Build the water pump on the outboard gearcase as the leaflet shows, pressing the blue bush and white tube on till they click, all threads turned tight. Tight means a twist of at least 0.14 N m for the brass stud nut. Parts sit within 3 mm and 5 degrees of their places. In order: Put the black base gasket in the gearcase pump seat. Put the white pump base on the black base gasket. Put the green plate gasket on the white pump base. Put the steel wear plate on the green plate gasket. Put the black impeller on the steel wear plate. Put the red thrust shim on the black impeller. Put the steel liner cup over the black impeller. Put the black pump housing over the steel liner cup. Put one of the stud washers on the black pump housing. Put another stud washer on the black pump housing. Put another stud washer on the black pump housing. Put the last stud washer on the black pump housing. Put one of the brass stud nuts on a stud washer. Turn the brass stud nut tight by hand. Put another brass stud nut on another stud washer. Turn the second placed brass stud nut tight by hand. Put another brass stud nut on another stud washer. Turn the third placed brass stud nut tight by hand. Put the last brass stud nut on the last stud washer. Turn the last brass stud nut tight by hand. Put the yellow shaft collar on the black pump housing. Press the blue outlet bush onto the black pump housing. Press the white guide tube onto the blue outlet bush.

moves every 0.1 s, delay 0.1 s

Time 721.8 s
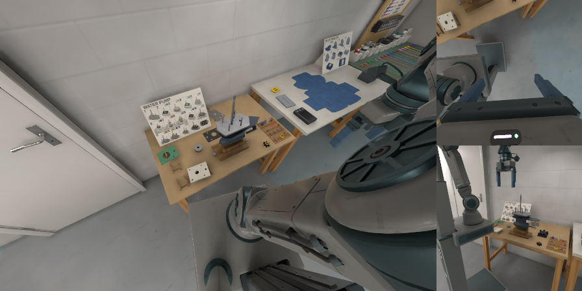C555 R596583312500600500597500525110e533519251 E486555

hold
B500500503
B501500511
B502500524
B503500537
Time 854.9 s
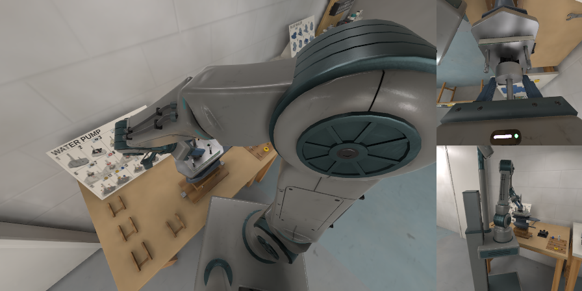C555 R482608325547576544431500572058e526519273 E509555

R501507500
R501509500
R500508500501500500500
R500506500
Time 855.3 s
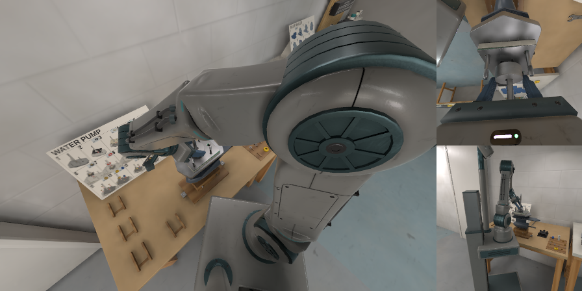C555 R482611325547576544431500572058e525519274 E509555

R500504500
R500503500
hold
hold
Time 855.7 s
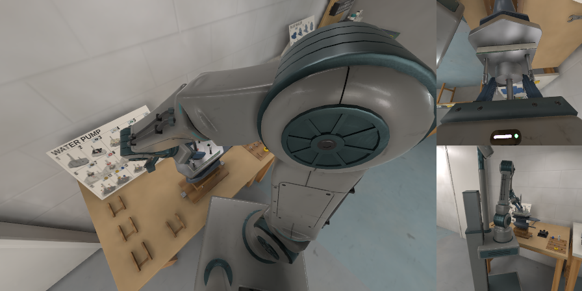C555 R482613325547576545431500572058e524520275 E509555

hold
R500500500500500500540
R500500500500500500540
R500500500500500500531
hold
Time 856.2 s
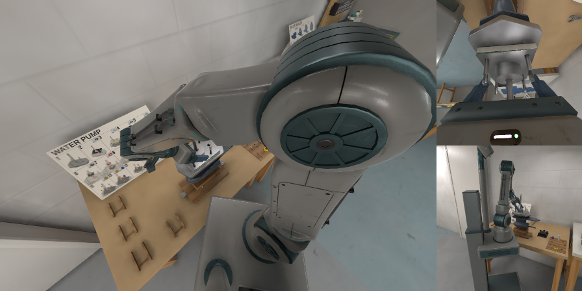C555 R482613325547576545431500572098e524520275 E509555

hold
hold
R498497497
R494490494
R489482489
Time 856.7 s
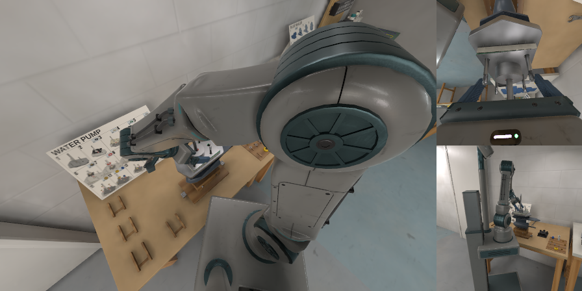C555 R482612325547576545431500572110e524520275 E509555

R485475485
R479471488499497501500
R471470496497492503500
R467477510495487504500
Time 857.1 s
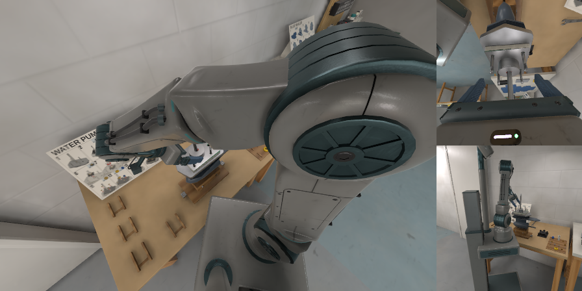C555 R475603320546577545430500571110e525519273 E509555

R465488525494484504500
R469499537494483504500
R474506543494483504500
R483513544494483505500
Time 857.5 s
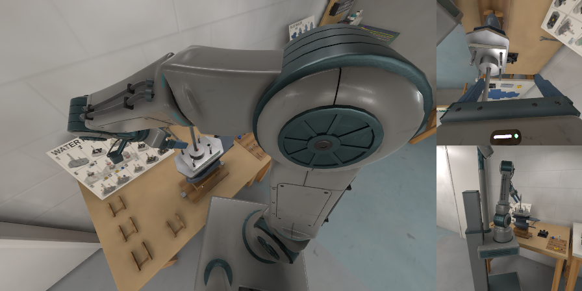C555 R461597329532583547416501555110e522520276 E509555

R492519544494483504500
R502524542493483503500
R508528540493483503500
R513530537493483503500
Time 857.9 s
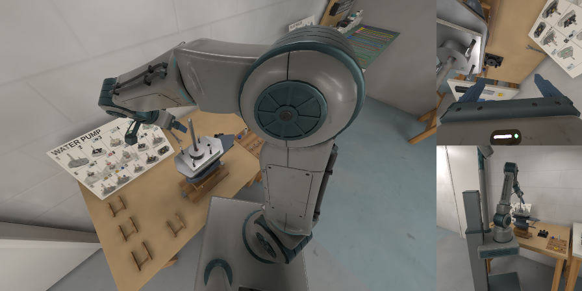C555 R457604347516588544406501533110e522522284 E509555

R517531534493483502500
R519531532493483502500
R520531531492483501500
R521531531492483500500
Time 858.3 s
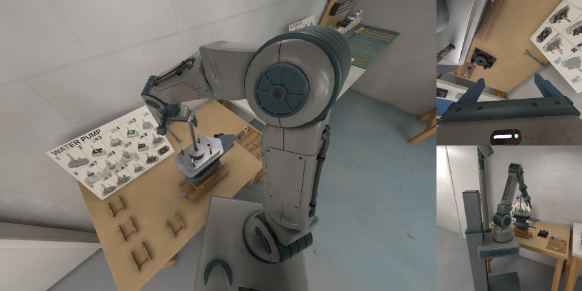C555 R463617362503593537400500508110e525524293 E509555

R522531529493483500500
R524531527493483500500
R525531526493483499500
R526532526492483498500
